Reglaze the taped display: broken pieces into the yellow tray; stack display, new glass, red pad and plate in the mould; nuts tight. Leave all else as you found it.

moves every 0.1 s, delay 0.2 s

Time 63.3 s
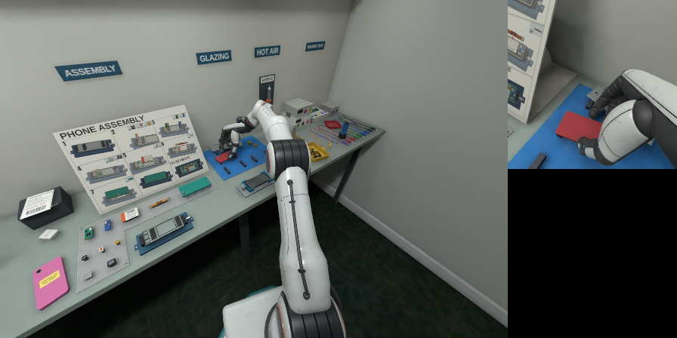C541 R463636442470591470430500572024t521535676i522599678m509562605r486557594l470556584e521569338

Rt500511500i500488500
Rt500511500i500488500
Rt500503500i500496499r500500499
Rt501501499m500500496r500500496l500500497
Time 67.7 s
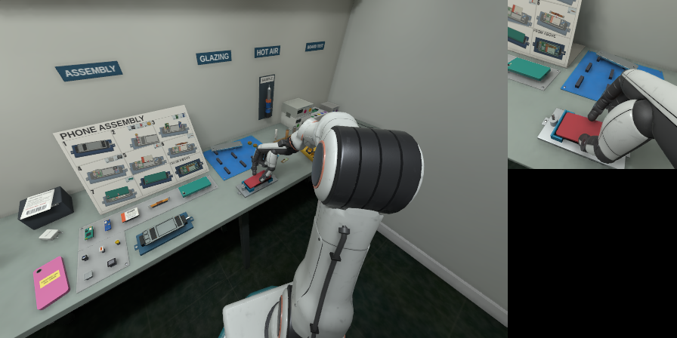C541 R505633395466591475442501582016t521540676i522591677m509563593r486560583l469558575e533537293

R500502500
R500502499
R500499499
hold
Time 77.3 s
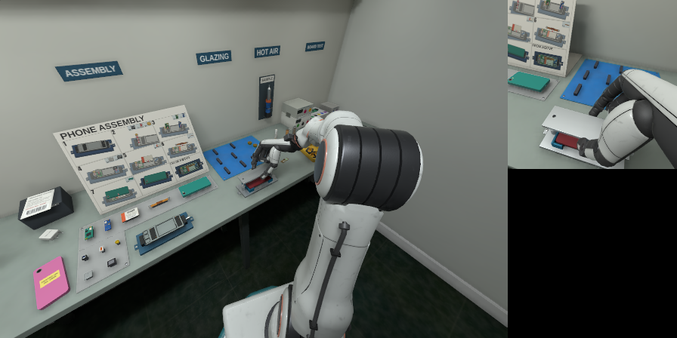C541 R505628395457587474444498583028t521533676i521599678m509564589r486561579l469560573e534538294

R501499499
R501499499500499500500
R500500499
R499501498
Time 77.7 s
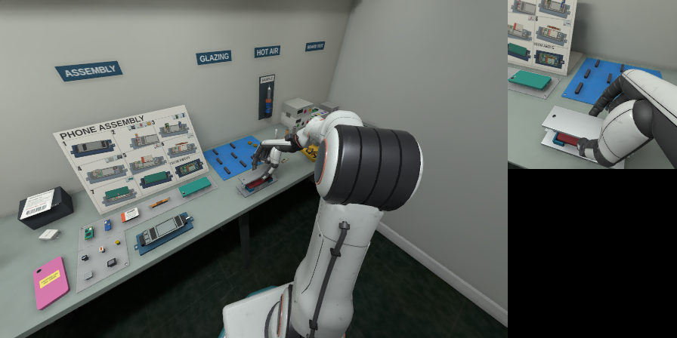C541 R506628395458586472444499583028t521533676i521599678m509564589r486561579l469560573e535538294

R498502497500500499500
R498503497
R499503498
R500503499500499500500
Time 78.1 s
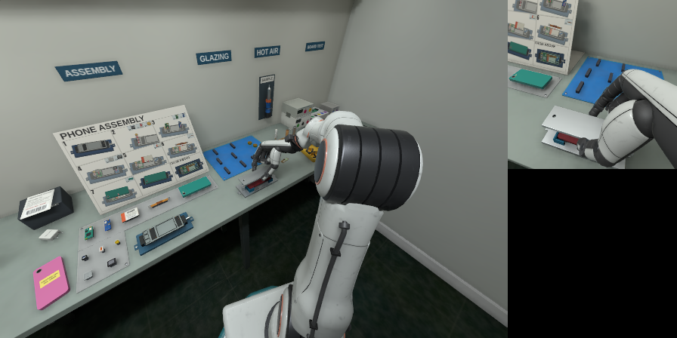C541 R505629394459587472443499582028t521533676i521599678m509564589r486561579l469560573e534538294

R500503499
R500503499
R500503499
R500503499
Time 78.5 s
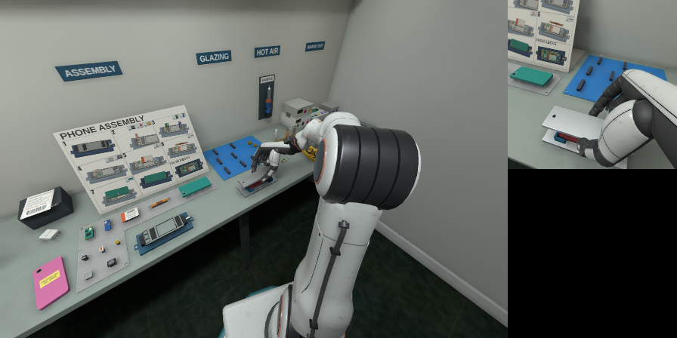C541 R505631394459587472442500582028t521533676i521599678m509564589r486561579l469560573e535538295

R500504499
R500499499
hold
hold
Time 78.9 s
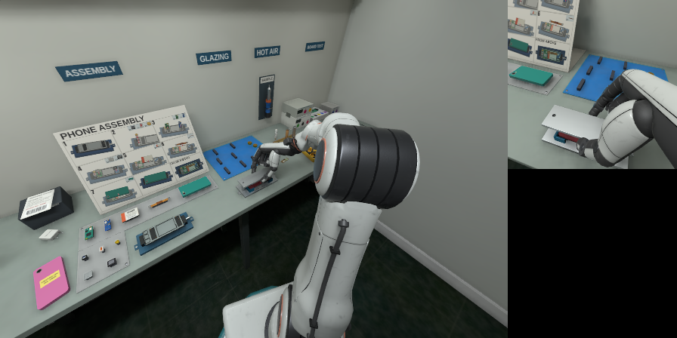C541 R505632394459587472442500582028t522533676i521599678m509564589r486561579l469560573e535538295

hold
hold
hold
hold
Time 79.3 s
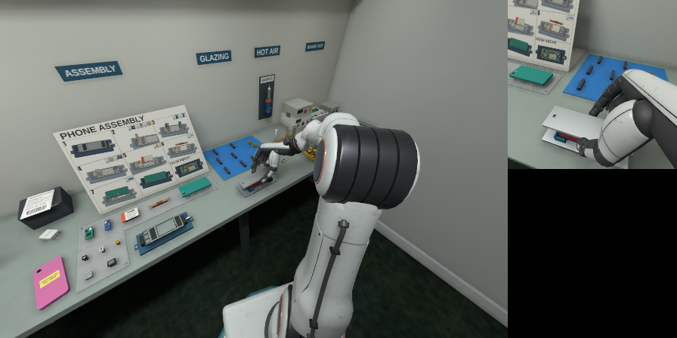C541 R505632394459587472442500582028t522533676i521599678m509564589r486561579l469560573e535538295

R501500499
R501501499
R500503499
R500503499
R500503499
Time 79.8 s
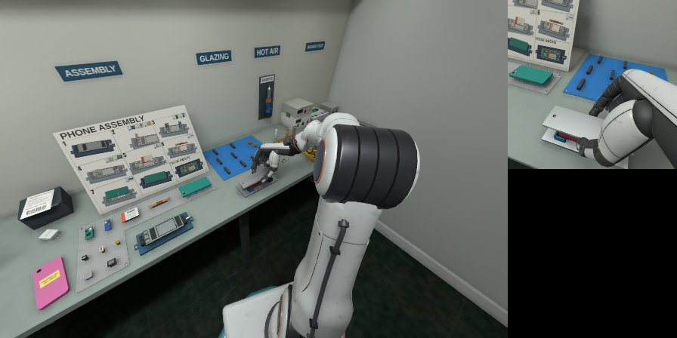C541 R505632394459587472443500582028t522533676i521599678m509564589r486561579l469560573e535538295

R501503500
R501504499
R501504499
R500505499
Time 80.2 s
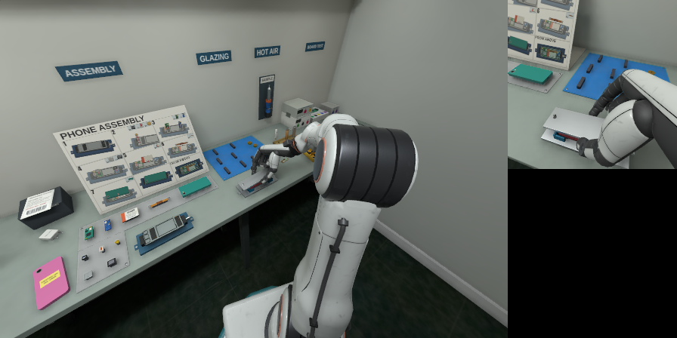C541 R505634394459587472442500582028t522533676i521599678m509564589r486561579l469560573e535538296

R500498499
R500498499
hold
hold
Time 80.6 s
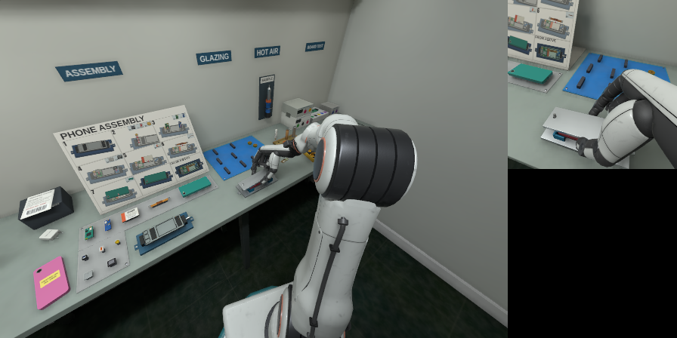C541 R505634394459587472442500582028t523533676i521599678m509564589r486561579l469560573e535538296

Rt499515497
hold
R501499499500501501500
R501499499499501502500
R501500499499501502500
R501502499499501501500
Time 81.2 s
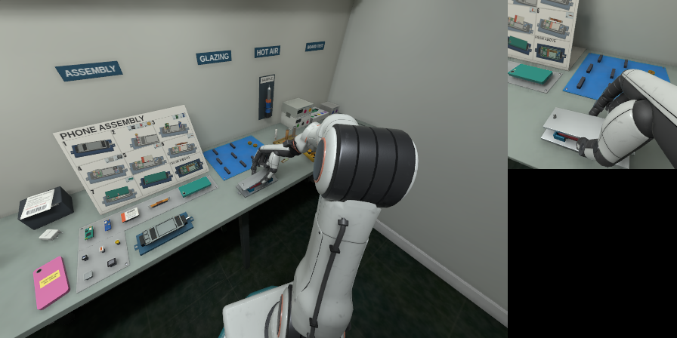C541 R505634394459587472443500582027t522533676i521599678m509564589r485561579l469560573e535538296

R501503499
R500504499
R500499499
hold
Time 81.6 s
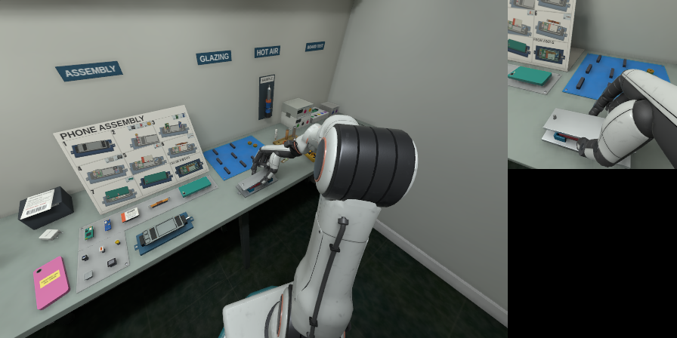C541 R505634394457585471444499583027t522533676i521599678m509564589r485561579l469560573e535539296

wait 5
R500498499
R500497499500499501500
R500497500499499501500
R500498500499500502500
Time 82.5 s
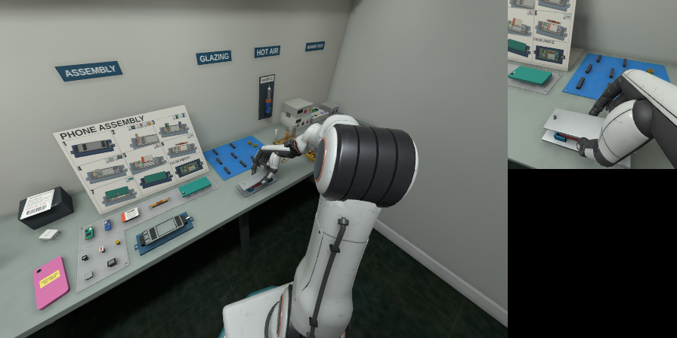C541 R505633393457585471444500583027t521533676i521599678m509564589r486561579l469560573e535538296

R500499500499500502500
R501499500498500502500
R501499500498500502500
R502500500499500502500
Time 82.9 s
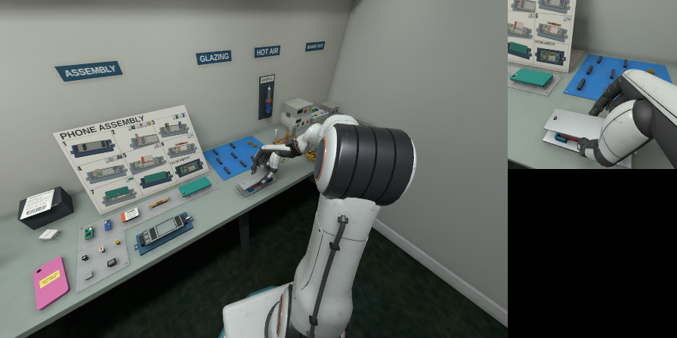C541 R505633394455584470444500583027t521533676i521599678m509564589r486561579l469560573e535539297

R502500499499500502500
R501500498499500502500
R501500498499500502500
R500501499
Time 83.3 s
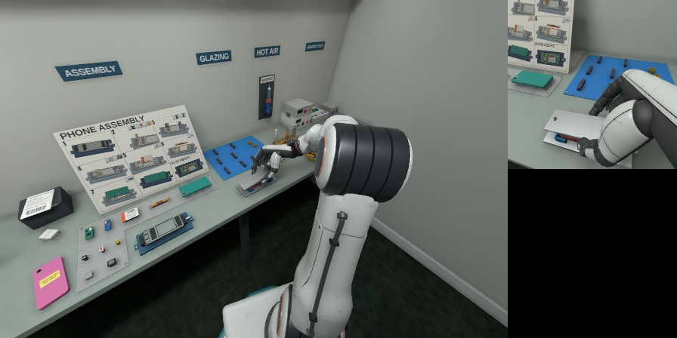C541 R505633394453582468444500583027t521533676i521600678m509564589r485561579l469560573e536540299

R500502499499499501500
R500502499
R501502499
R500502499
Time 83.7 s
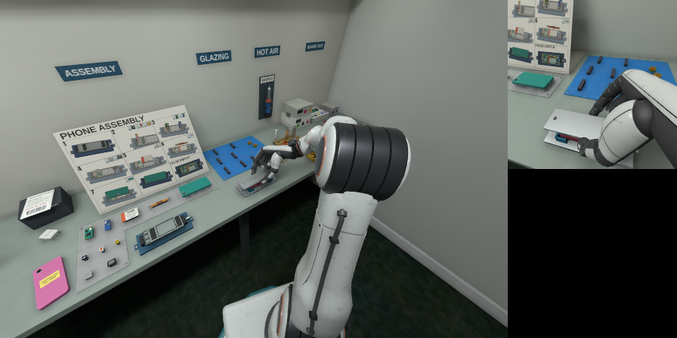C541 R505634394451581467443500582027t520534676i521600678m509564589r486561579l469560573e537540301

R500502499
R500502499
hold
hold
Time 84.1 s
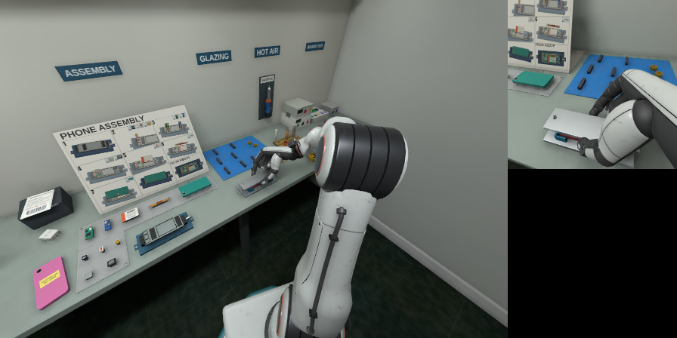C541 R505635394451580466443500582027t520534676i521600678m509564589r486561579l469560573e537541301

R500501498t501511498i502488498
Rt500504499i500496499
Rt500499500i500501500
R500500499t500499500i500501500
Rt500498500i500501500
Rt500498500i500502500
Rt500497500i500503500
hold
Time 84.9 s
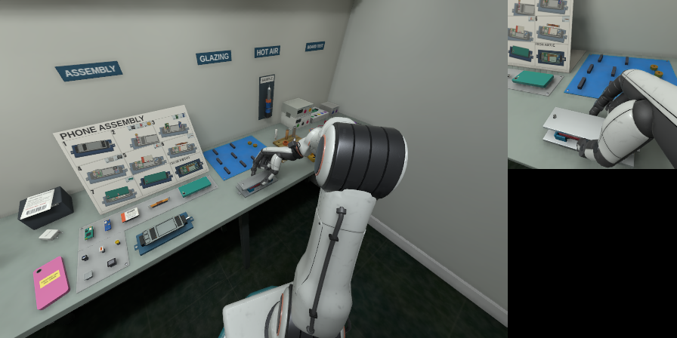C541 R505636394451580466443500582030t521532676i521602678m509564589r485561579l469560573e537541302

Rt500498500m500500501r500500501l500500501
Rm500499507r500499502l500500504
Rm500499508r500497509l501497507
Rm500500508r500498505l502495506
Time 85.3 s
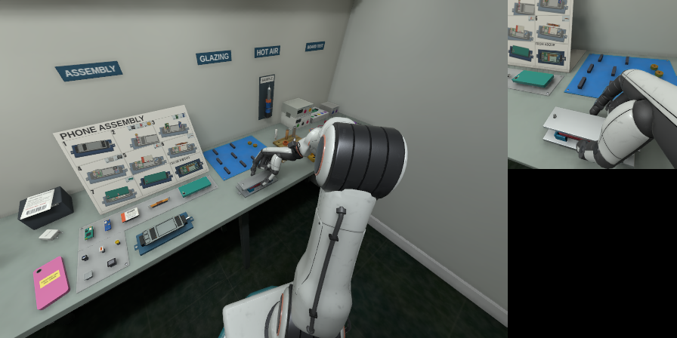C541 R505636394451580466443500582034t521529676i521605678m509564589r486561580l469560573e537541302

Rm500500508r501496506l501497505
Rm500499507r500498505l501498504
Rm500498506r500498504l501500503
Rm499500502r500500503l501500503
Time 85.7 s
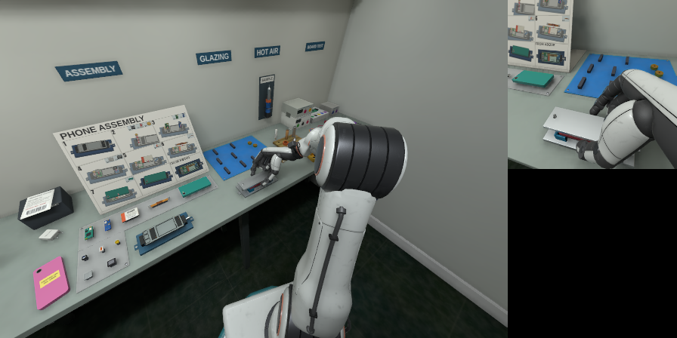C541 R505636394451580466443500582034t521529676i521605678m509563599r486558587l469555580e537541302

R500500499m499500502r500501502
Rm500500501r500501502
Rt501499500r500501502
hold
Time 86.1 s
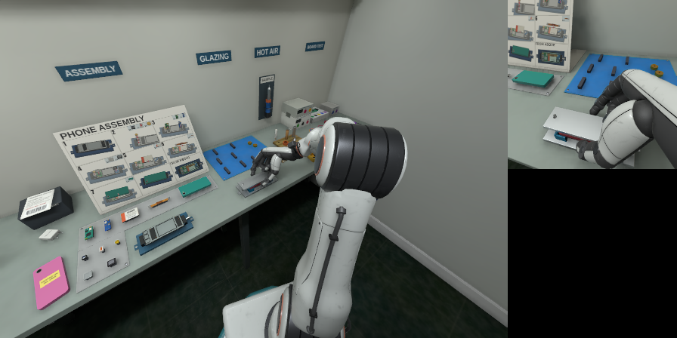C541 R505636394451580466443500582034t521529676i521605678m509562604r486556592l470555584e537541302

hold
R500494499
R500488500t500502500i500498500
R500480503500501499500t500504500i500495500
R500476508
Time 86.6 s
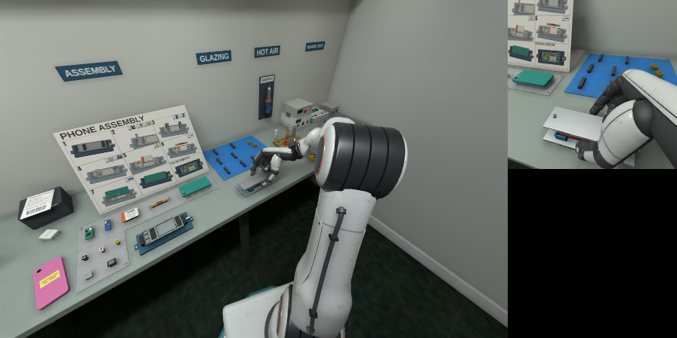C541 R504636394451580466443500582034t522528676i521605678m509562605r486557594l470555584e536541303

R500480518502502497500t500504500i500495500
R500489529502504495500t500503500i500495500
R499495541503506494500t500503500
R499499548504506493500t500503500i500497500
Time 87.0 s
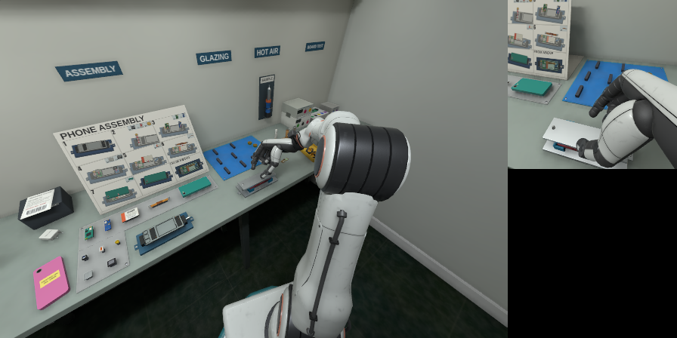C541 R505627398452582468445500583028t522532676i522601678m509562605r486557594l470555584e536540300

R499499551504507492500t500499500i499500500
R499499552504507492500t500503500i500496499m500500499r500500499
R499499551505507492500t500501500i500499500m499500500r499500500
R499500552506507492500t500502500i500497500
